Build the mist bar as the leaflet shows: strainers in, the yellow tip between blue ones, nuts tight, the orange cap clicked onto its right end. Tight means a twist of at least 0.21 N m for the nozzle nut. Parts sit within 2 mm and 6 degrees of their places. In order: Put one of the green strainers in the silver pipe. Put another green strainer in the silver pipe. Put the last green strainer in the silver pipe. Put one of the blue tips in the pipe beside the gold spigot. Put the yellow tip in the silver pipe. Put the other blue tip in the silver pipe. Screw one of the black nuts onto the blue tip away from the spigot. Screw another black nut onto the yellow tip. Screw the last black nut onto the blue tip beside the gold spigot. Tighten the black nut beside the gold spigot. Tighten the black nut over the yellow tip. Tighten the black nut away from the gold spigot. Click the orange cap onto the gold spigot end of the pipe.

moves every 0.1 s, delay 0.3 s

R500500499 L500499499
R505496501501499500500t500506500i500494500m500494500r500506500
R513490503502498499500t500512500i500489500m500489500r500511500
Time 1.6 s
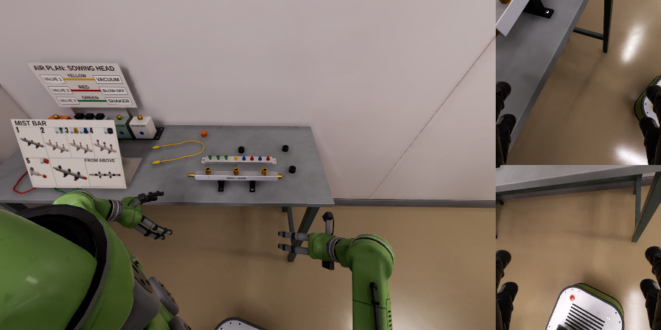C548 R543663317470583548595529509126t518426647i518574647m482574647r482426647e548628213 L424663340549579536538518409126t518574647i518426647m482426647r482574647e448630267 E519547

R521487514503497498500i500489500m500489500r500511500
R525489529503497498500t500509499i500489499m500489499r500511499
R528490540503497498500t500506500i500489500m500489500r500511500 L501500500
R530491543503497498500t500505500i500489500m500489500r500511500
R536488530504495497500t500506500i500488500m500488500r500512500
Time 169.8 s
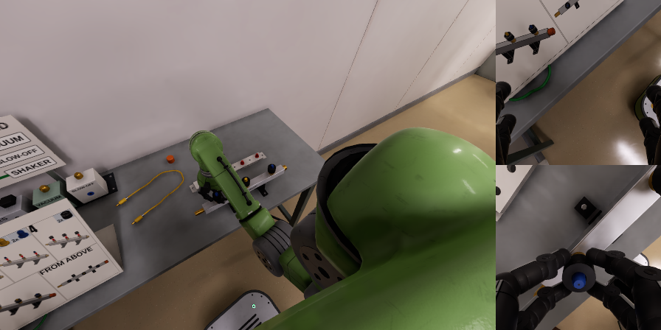C552 R472662343500600500597500474013t519486646i518515646m482515646r482486646e518628287 L366663230497579561597518481126t518574647i518426647m482426647r482574647e441629209 E463552

R501499500500551500500t499506497i500488495m500490495r500511495
R501498500500557500500t499504498i500492497m500493497r500508497
R501498500501558500500t499502499i500494498m500495498r500506498
R501499500501558500500i500495499m500496499r500505499
R501499499500558501500t499502500i500496499m500496499r500504499
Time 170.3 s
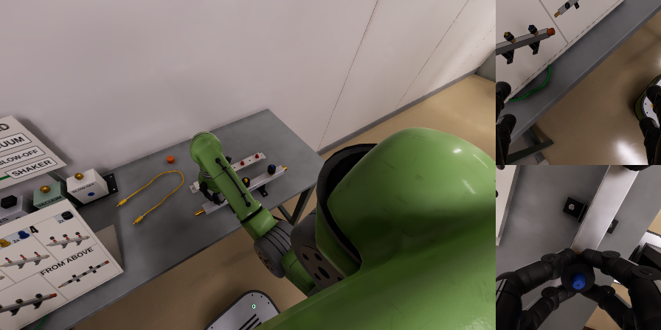C552 R472663342500600500584500446003t519491645i518510645m482508644r482491644e519625286 L366663229497579561597518481126t518574647i518426647m482426647r482574647e441630208 E463552

R501499499500558501500t499502500m500497499
R501499500500558500500t499501500i500497499m500498499r500503499
R501499500500558500500t500500499i500499499m500499499r500501499e500495499
R501499499500558500500i500500499m500500499r500500499
R501499499500558500500t500499500i500501500m500501500r500499500e500498500
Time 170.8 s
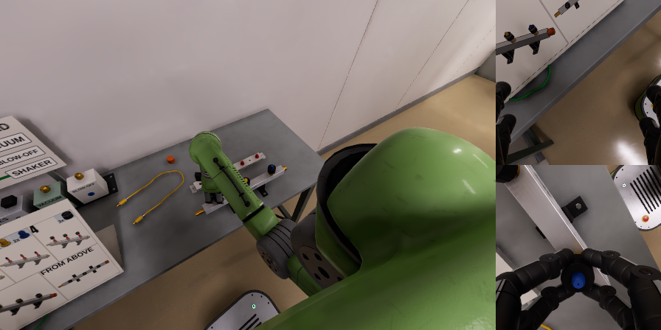C552 R472663343500600500488500401006t519489646i518511645m482510645r482490645e520619285 L366663230497579561597518481126t518574647i518426647m482426647r482574647e441630209 E463552

R501499499500558500500t499501500i500499500m500499500r500502500e500499500
R502499499500558501500t499504499i500494498m500494498r500506498e500501501
R502499499500558501500t499507498i500491497m500491497r500509497e500501501
R501499499500559500500t500505498i500493497m500492497r500507497e500500501
R501499499500558500500t500503499i500495498m500495498r500504498e499499501
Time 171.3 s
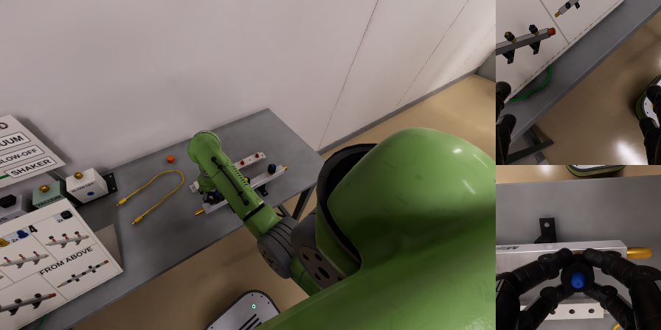C552 R472662342500600500409501459008t519488646i518511645m482511645r482489645e520616284 L366662229497579561597518481126t518574647i518426647m482426647r482574647e441630208 E463552

R501499499500558500500t500501499i500498499m500498499r500502499e500500500
R501499499500558501500t499500500i500499500m500499500r500501500e500501500
R501499499500558501500t499499500i500500499m500500501r500499500e500500500
R501499499500558500500i500500499e500499500
R501499499500558500500i500500499e499500500
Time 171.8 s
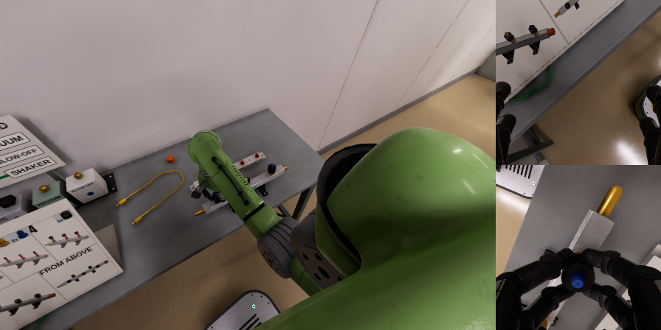C552 R472662343500600500418500557006t519489646i518511645m482510645r482490645e520616284 L366662229497579561597518481126t518574647i518426647m482426647r482574647e441630208 E463552

R501499499500558500500i500499500m500499499e500500500
R501499499500558500500t500501500i500498500m500497499r500502500e500501500
R501499499500558500500t500502499i500496499m500496498r500503499e500500500
R501499499500559500500t500503499r500504499e500499500
R501499499500546501500i500496499
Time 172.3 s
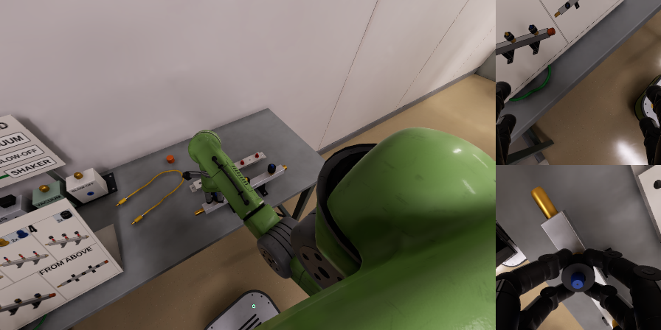C552 R472662343500600500507500600009t519488646i518512645m482511646r482489645e520616285 L366662230497579561597518481126t518574647i518426647m482426647r482574647e441630208 E463552

R501499499501524500500i500497499m500497499r500503499
R501499499501507500500r500502499
Rt500501500i500498500m500498500r500501500
Ri500499500m500499500
Rt499500500r500499500
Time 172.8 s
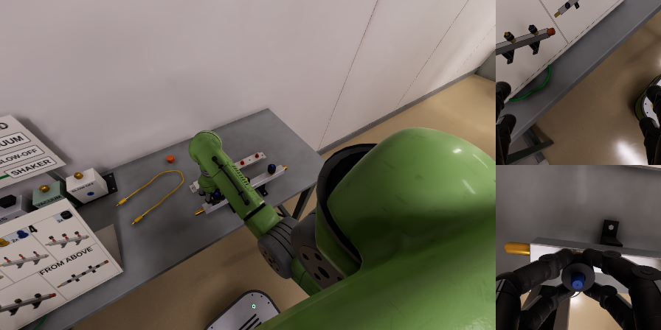C552 R472662342500600500577500564007t519488646i518511646m482511646r482490646e521616284 L366663229497579561597518481126t518574647i518426647m482426647r482574647e441630208 E463552

Rt499498500i500502500m500502500r500497500
Rt500495500i500505500m500506500r500494500
Rt500494500i500506500m500507500r500493501
R501499499t500495501i500506501m500507501r500493501
Rm500504501r500496501
R501499500500488500500t500499500m500501500r500499500
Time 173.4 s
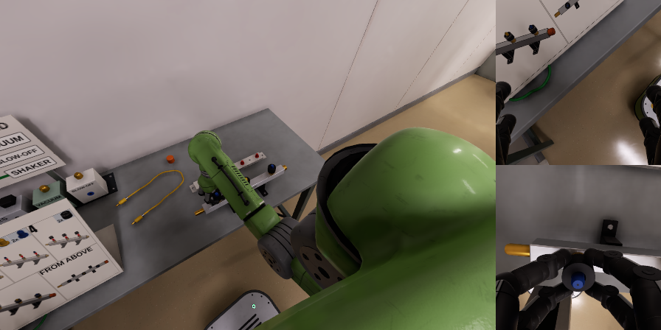C552 R472662343500600500578500563013t519485646i518514646m482514646r482486646e521616284 L366662230497579561597518481126t518574647i518426647m482426647r482574647e441630209 E463552

R501500500500466500500
R501500500500450500500e498511503 Le500499500
R501499500500443500500
R501499499500442500500
R501499499500442500500
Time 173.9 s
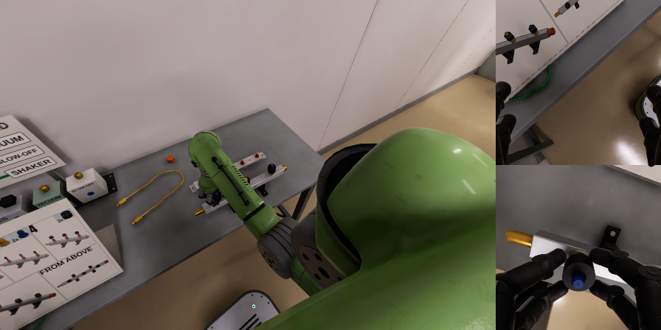C552 R472662343500600500556500583022t519481646i518519647m482518647r482482646e520616285 L366662230497579561597518481126t518574647i518426647m482426647r482574647e441630209 E463552

R501500499500442500500e499501501
R501500500500443500500
R501499500500443500500e500499501
R501500500500443500500e499500501
R501500500500442499500e500498500
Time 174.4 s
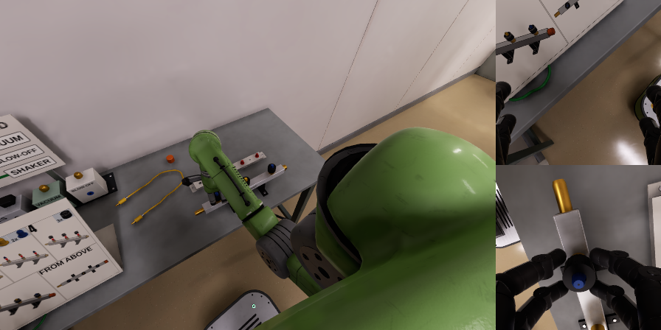C552 R472662342500600500468499595022t519481646i518519647m482518646r482482646e520620285 L366662230497579561597518481126t518574647i518426647m482426647r482574647e441629209 E463552

R501500499500442499500e500499500
R501499499500442500500e500499500
R501499499500443500500
R501500500500443500500e500500500 Le500501500
R501500500500442500500
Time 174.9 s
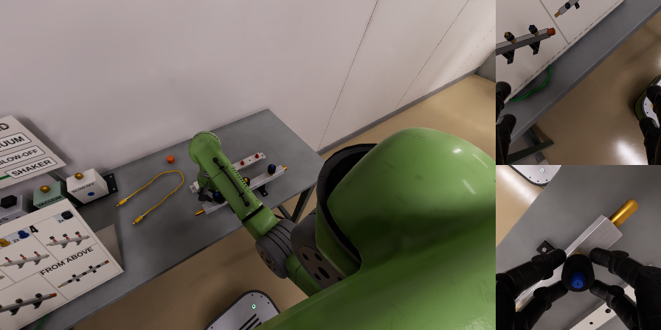C552 R472663343500600500401500512022t519481646i518519647m482518646r482482646e520621285 L366663230497579561597518481126t518574647i518426647m482426647r482574647e441629209 E463552

R502500499500442500500
R502499499500442500500
R501499500500443500500
R501499500500443500500
R501499500500443500500
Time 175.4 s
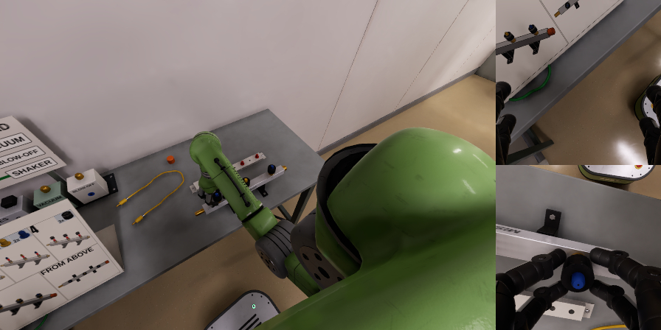C552 R472663342500600500438500422022t519481646i518519647m482518646r482482646e519623286 L366663230497579561597518481126t518574647i518426647m482426647r482574647e441630209 E463552

R501500499500442500500
R501500499501442500500
R501500499501443500500
R501499500500455500500
R501499500500476500500
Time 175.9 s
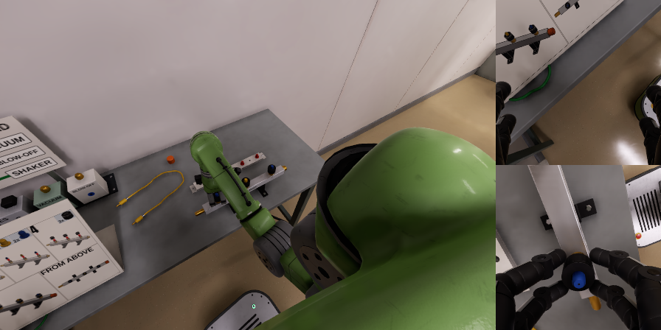C552 R472663343500600500534500406022t519481646i518519647m482518646r482482646e518627287 L366663230497579561597518481126t518574647i518426647m482426647r482574647e441630209 E463552

hold
hold
hold
Rt500504500i500494499m500495500r500505500
R501500499
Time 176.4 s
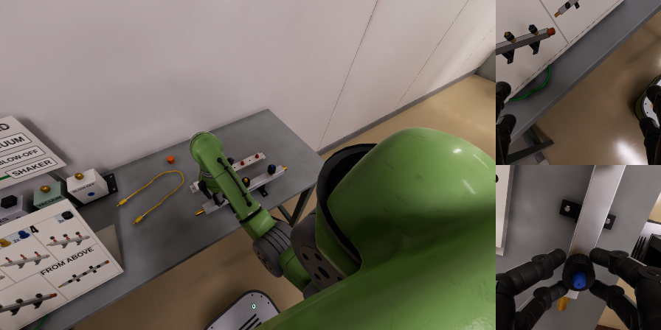C552 R472663343500600500576500435022t519481646i518519647m482518646r482482646e518629287 L366663230497579561597518481126t518574647i518426647m482426647r482574647e441630209 E463552

Rt500504500i500494500
Rt500504500i500496500m500496500r500504500
Rt500504499i500494498m500494498r500506498
Rt500510496i500485493m500485494r500515494
Rt500511495i500483492m500484493r500516493
Rt500511495i500483492m500486493r500515493
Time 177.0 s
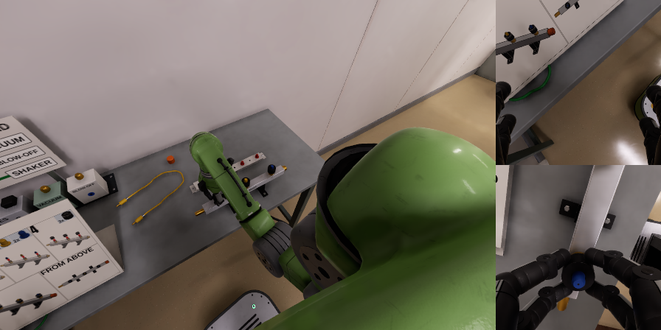C552 R472663343500600500576500435012t519485647i518514647m482514647r482486646e518629287 L366663230497579561597518481126t518574647i518426647m482426647r482574647e441630209 E463552

R501499500500511500500t500511494i500482491m500487493r500516492e501493499 Le500501500
R501498500500531500500t499510495i500483492m500488494r500514493
R501498500500547500500m500486493r500515492
R501498500500553501500t499510495i500481490m500483491r500518490
R501498500500553501500t499513494i500479489m500481490r500521489
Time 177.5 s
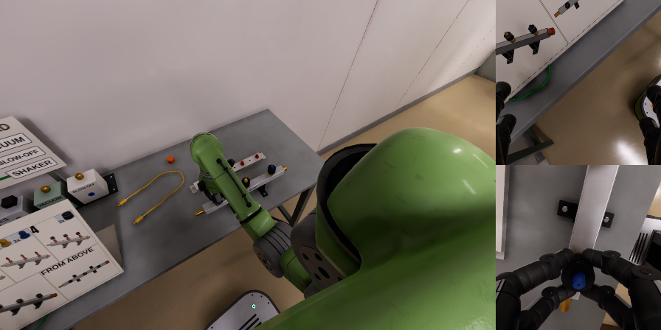C552 R472664342500600500569500427004t519490644i518510645m482508644r482491645e518629287 L366664230497579561597518481126t518574647i518426647m482426647r482574647e441631209 E463552

R501498499500553500500i500477488m500479489r500522488
R501498499500553500500
R501498499500553500500i500478488m500480489
R502498499500553500500r500521489
R502498499500553500500t499512494i500479489m500482490r500520489
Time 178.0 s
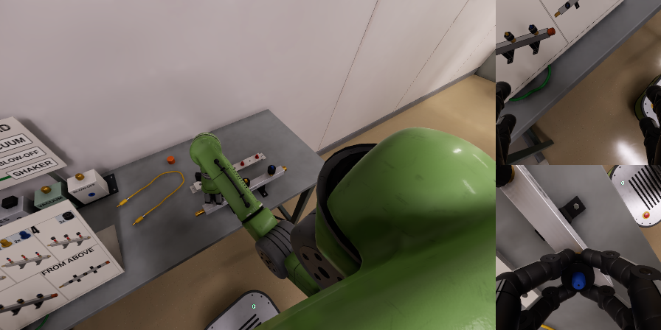C552 R472664342500600500483500401003t519490644i518510645m482508644r482491645e520623285 L366664229497579561597518481126t518574647i518426647m482426647r482574647e441631208 E463552

R502498499500553500500e501493499
R502497499500553500500e500498500
R502497499500554500500t499511495i500480490r500519490
R501497499500553500500m500483491e500498500
R501497499500553500500e499500501
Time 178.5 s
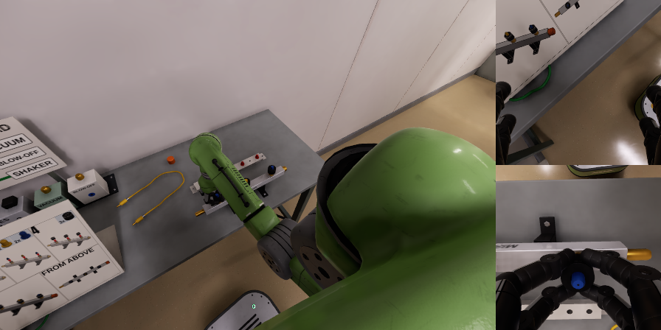C552 R472664342500600500410500456003t519490644i518510645m482508644r482491645e521618284 L366664229497579561597518481126t518574647i518426647m482426647r482574647e441631208 E463552

R501497498500553501500i500481490e499502501
R501497498500554501500
R501497498500554500500e500498500
R501497498500553500500e499501501 Le500497500
R501497498500553500500t499510495i500482491m500484492r500518491e499502501
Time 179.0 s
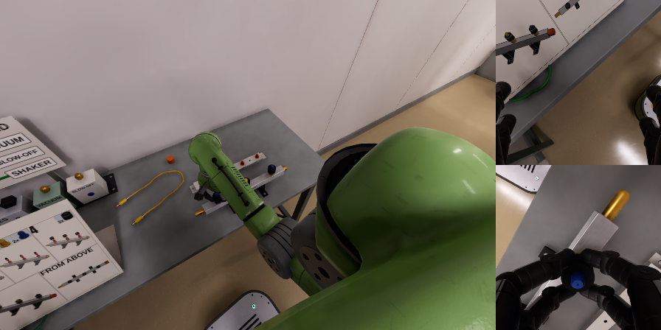C552 R472663342500600500412500547004t519490645i518510645m482508644r482491645e520617284 L366663229497579561597518481126t518574647i518426647m482426647r482574647e441630208 E463552

R501497499500550501500e499500501
R501497498500545501500
R500497498500537500500e500497500
R500497499500528500500t499508496i500484492m500486493r500515493e499500501
R500497499500518500500t499509495i500482491m500484492r500516491
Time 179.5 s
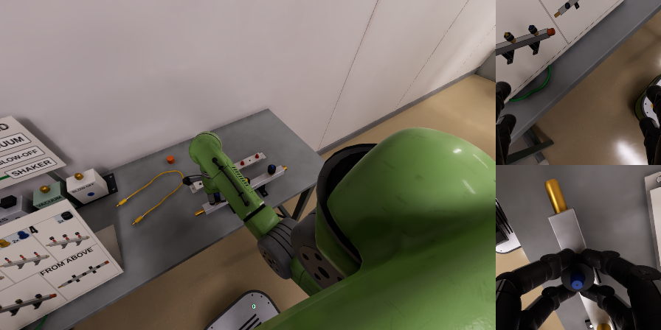C552 R472663342500600500484500599004t519490645i518510645m482508644r482491645e521617284 L366663229497579561596518481126t518574647i518426647m482426647r482574647e441630208 E463552

Ri500483491m500485492
Rt499510495i500482491m500484492r500517491
Rt499511495i500481490m500483491r500518491
Rt499512494i500480489m500482490r500519489
R500497499501510500500
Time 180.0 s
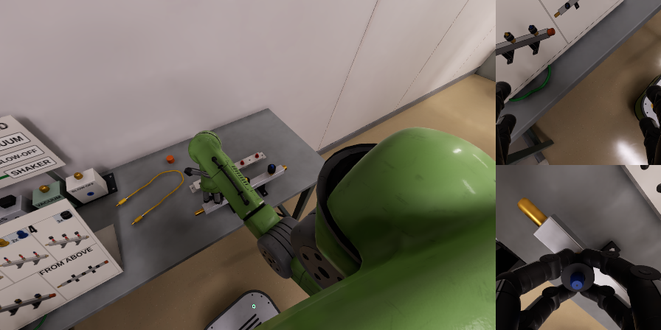C552 R472663342500600500519500598004t519490644i518510645m482508645r482491645e520616284 L366663229497579561597518481126t518574647i518426647m482426647r482574647e441629208 E463552

R500497499501526500500
R500497499500536501500
R500497499500535501500
R500497499500525500500
R500497499500513500500
Rt500514494i500478489m500479489r500521489
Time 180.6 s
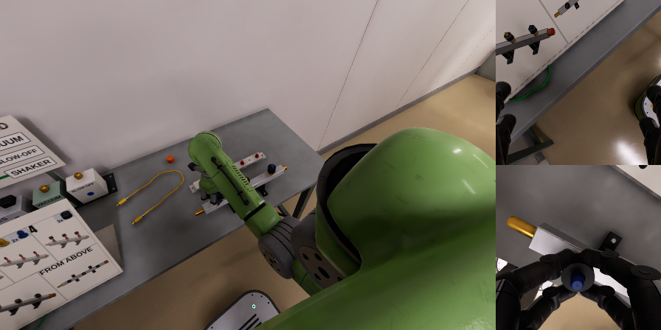C552 R472663342500600500552500585004t519490644i518509645m482508644r482492645e521614284 L366663229497579561597518481126t518574647i518426647m482426647r482574647e441629208 E463552

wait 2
Rt499507497i500489495m500489495r500511495
Rt499499500i500500499m500499500r500500499
Rt499498500i500501500m500501500r500499500
Rt500498500i500502500m500501500r500498500
Rt500498499i500502499m500501499r500497499
Rt500497499i500503499m500502499r500497499
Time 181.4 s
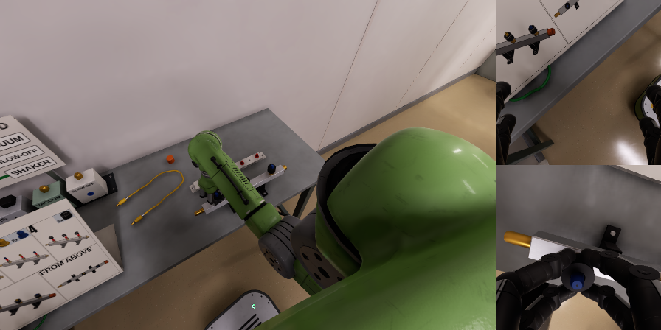C552 R472663342500600500565500576004t519490645i518510645m482509645r482491645e521612284 L366663229497579561597518481126t518574647i518426647m482426647r482574647e441629208 E463552

Rt499489500i500512500m500511500r500488500
Rt499483502i500520501m500520501r500479502
Rt500486502i500521501m500522501r500476501
Ri500511501m500512501r500488501
Ri500502500m500503500r500497500
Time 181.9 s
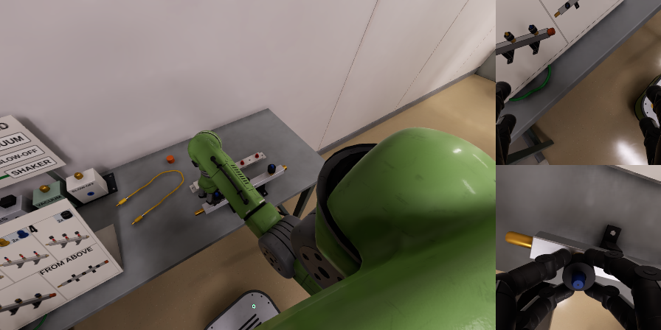C552 R472662343500600500565500576014t519484644i518514645m482514645r482487645e521612284 L366663230497579561597518481126t518574647i518426647m482426647r482574647e441629209 E463552

Rt500499500m500498500r500503500
R502496499i500498500
R502489499e499499501
R498482503501500502500e496502505 Le500500500
R491478511502499504500
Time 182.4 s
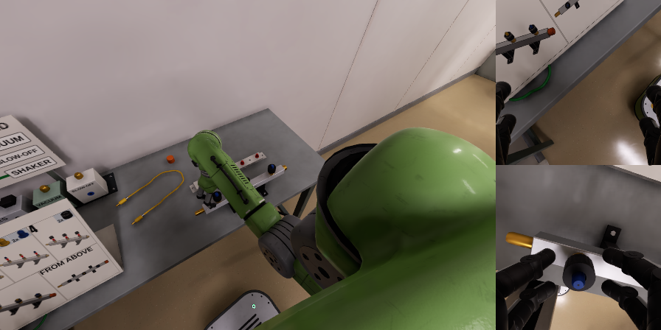C552 R472662343500600500565500576045t519470646i518531646m482531646r482468646e521612284 L366663230497579561597518481126t518574647i518426647m482426647r482574647e441629209 E463552

R483484520504499507500
R474497527506499511500
R468510532508498514500
R464513536509498516500
R463512537510498516500
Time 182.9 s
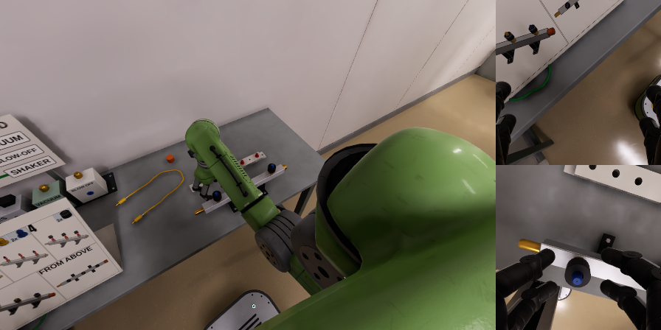C552 R468654347494600503565501576044t519470646i518530646m482531646r482470646e518611287 L366662230497579561597518481126t518574647i518426647m482426647r482574647e441629209 E463552

R464512537511498516500
R465512536512499515500
R465512536512499515500
R464512536513499515500
R464512536514499515500
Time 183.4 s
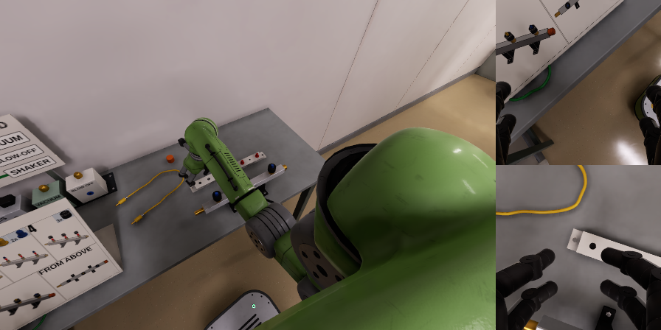C552 R449659365470594516561506579044t519470646i518530646m482530646r482470646e513618295 L366662229497579561597518481126t518574647i518426647m482426647r482574647e441629208 E463552

R464513536514500515500
R463514537514500514500
R462514538513500513500
R461513538512501512500
R465512535511501510500
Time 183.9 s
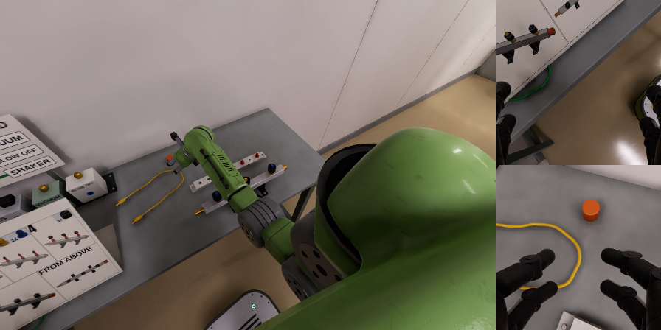C552 R430665384448579533559505581044t519470646i518530646m482530646r482470646e508623302 L366662229497579561597518481126t518574647i518426647m482426647r482574647e441629208 E463552

R472509528509501507500
R483506518506501505500
R493502507
hold
hold
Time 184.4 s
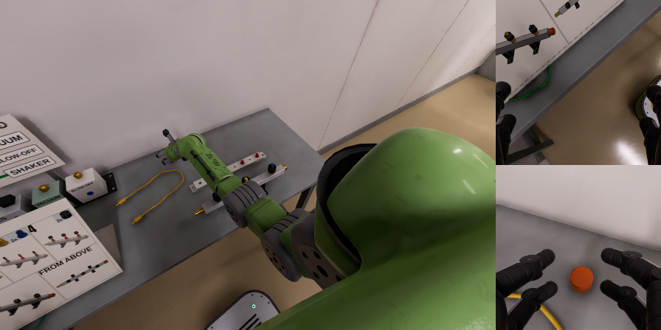C552 R411672403436562546559501581044t519470646i518530646m482530646r482470646e498621314 L366662229497579561597518481126t518574647i518426647m482426647r482574647e441629208 E463552

hold
R501506500
R500512500
R500515500
R501513499
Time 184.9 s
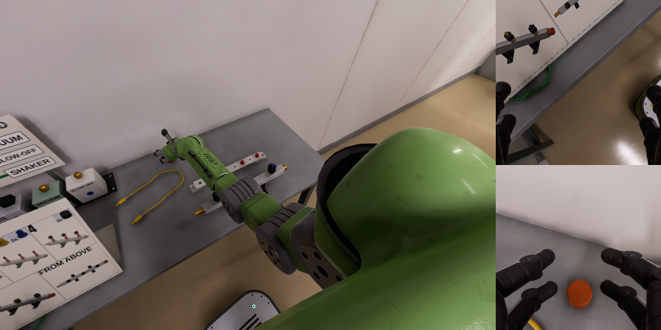C552 R409672405435559548559500581044t519470646i518530646m482530646r482470646e497620316 L366662229497579561597518481126t518574647i518426647m482426647r482574647e441629208 E463552

R502512499
R502511499
R501506500
R501502499
R501500499
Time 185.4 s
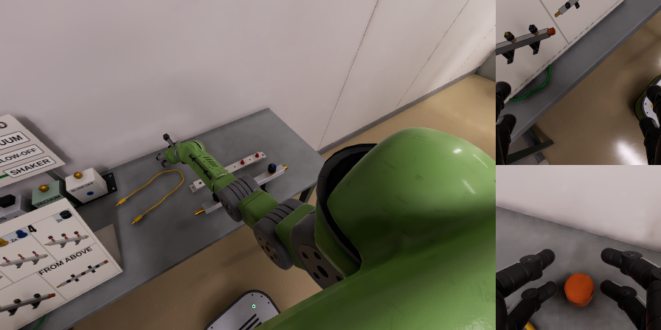C552 R409679405435560548559500581044t519470646i518530646m482530646r482470646e496621317 L366662229497579561597518481126t518574647i518426647m482426647r482574647e441629208 E463552

hold
Rt500502500i500498500m500498500r500502500
Rt500508500i500492500m500492500r500507500
R501500500t500502500i500497500m500497500r500503500
R500500500t500510497i500484496m500484496r500515496
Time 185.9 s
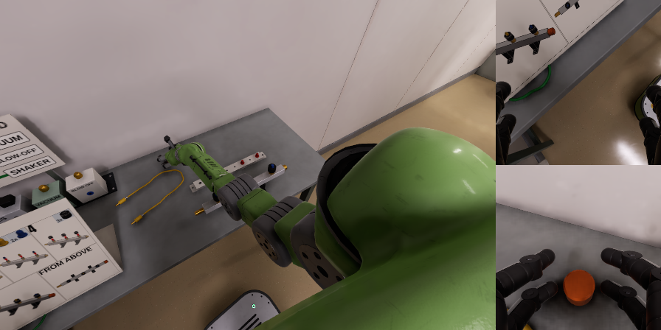C552 R409681405435559548559500581044t519470646i518530646m482530646r482470646e495620317 L366662229497579561597518481126t518574647i518426647m482426647r482574647e441629208 E463552

Rt500502500i500498500m500498500r500502500
Rt500503501i500497501m500497501r500503501
Rt500501502i500501502m500503502r500497502
Rt500507498i500489497m500488497r500511497
R502497499t500516493i500475489m500474489r500525490
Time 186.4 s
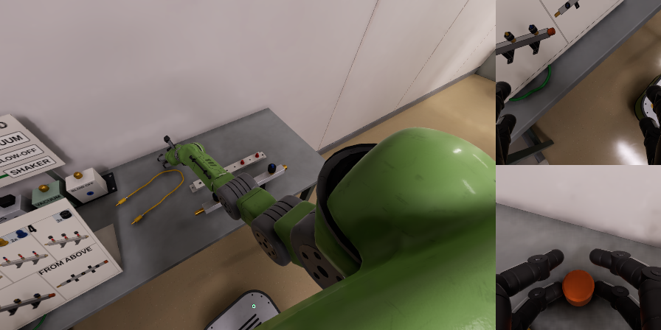C552 R409681405435559548559500581025t519479645i518520645m482523646r482477645e495620318 L366662229497579561597518481126t518574647i518426647m482426647r482574647e441629208 E463552

R502492499t500520491i500470486m500468485r500532486
R502484500t500495503i500509504m500499501r500502501
R507475499497502502500t500489505e508505494
R516469497495504505500
R534475495493505506500i500508502r500504500
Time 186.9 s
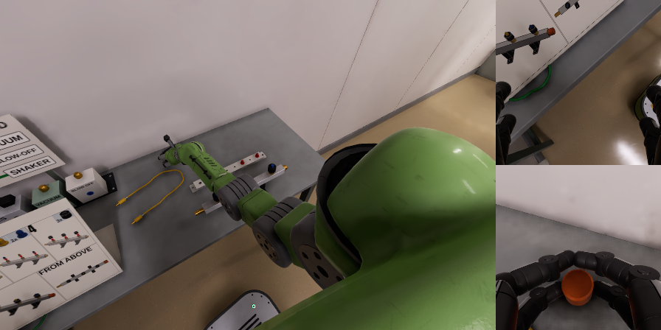C552 R409679405435559548559500581000t519491642i518502639m482520645r482479646e495620317 L366662229497579561597518481126t518574647i518426647m482426647r482574647e441629208 E463552

R549484493492505508500
R557490492490506509500m500496499r500505499
R559491492489506509500
R558491492489506509500m500495499r500505498
R558491492488507510500
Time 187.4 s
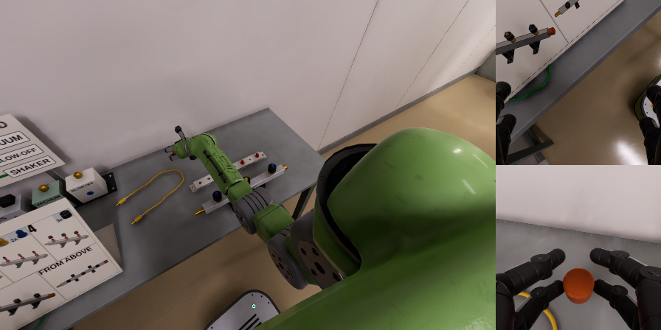C552 R424668403433558546564514575023t519480646i518519647m482523648r482478648e505626310 L366662229498579561597518481126t518574647i518426647m482426647r482574647e441629208 E463552

R558491492488507510500r500505498
R558491492487507510500m500494498r500506498
R558491492486507510500m500493498
R558490492486508511500
R559491492485508511500m500493498
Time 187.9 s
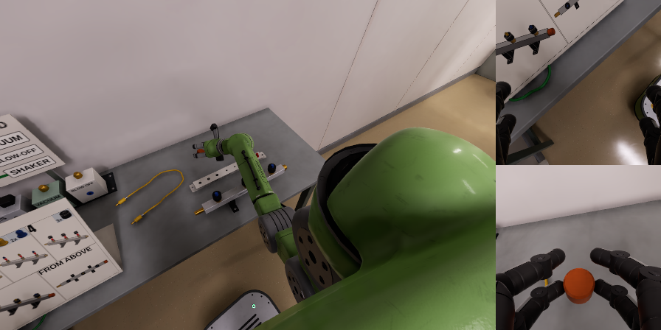C552 R452663399429556543568539562024t519480646i518520647m482523648r482479647e521631300 L366662229497579561597518481126t518574647i518426647m482426647r482574647e441629208 E463552

R558492492485507510500m500492497
R558491492485507510500r500507498
R558491492484507510500m500492497
R558491492484507510500m500492498
R559490492484507510500r500508498
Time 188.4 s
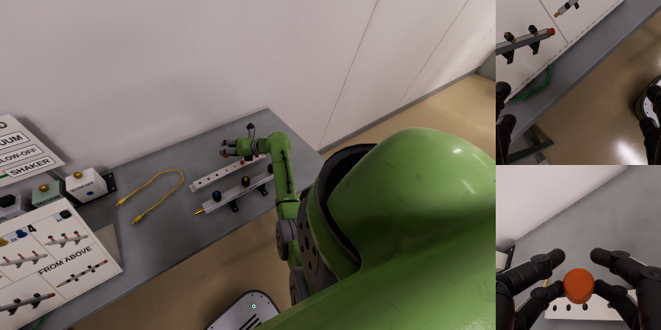C552 R481658395425553540566564539024t519480646i518520647m482522647r482478647e530631293 L366662230497579561597518481126t518574647i518426647m482426647r482574647e441629209 E463552

R559491492484507510500m500491498
R559490492484507510500r500509498
R558490492484506509500
R558491492484506509500r500510497
R558491492484506508500m500490497
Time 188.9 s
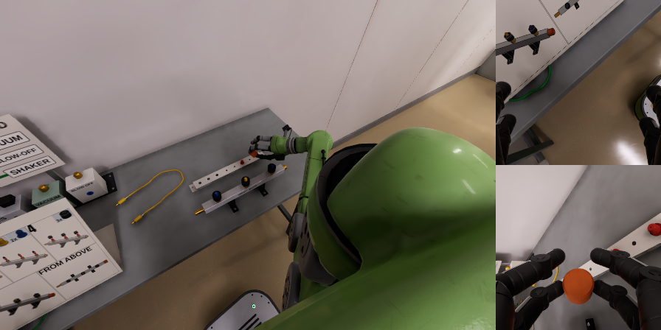C552 R511654391421549536556582511024t519480646i518520647m482521647r482478647e538627294 L366662230497579561597518481126t518574647i518426647m482426647r482574647e441629208 E463552

R558492492484506508500
R558499492483506508500r500510497
R556509492482506509500
R545526493483505508500m500489497r500511496
R533539495484505507500
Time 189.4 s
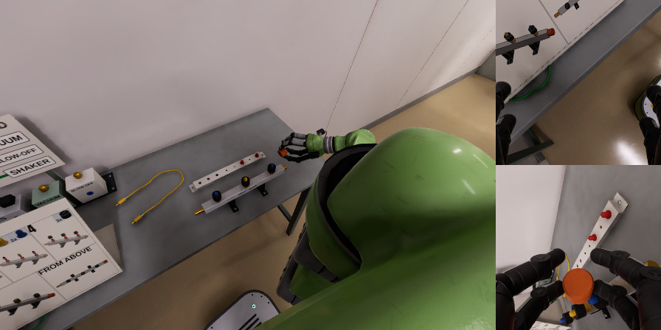C552 R540650387417546532543589482024t519480646i518520647m482521647r482478647e549620301 L366662230497579561597518481126t518574647i518426647m482426647r482574647e440629208 E463552

R518542497488504505500
R508534498492503503500
R501520498m500488496r500511496
R500507499
Rr500512496
